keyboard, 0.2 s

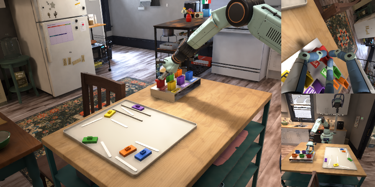R 78 459 1272, -53 72 45, 29 -35 89, 14, tips 0 -13 143, 9 5 143, -14 16 146. Base. Camera 574, -3 40 92, 100 6 0

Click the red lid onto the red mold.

> r10 thumb 0 0 -1 index 1 1 0 middle -4 8 2
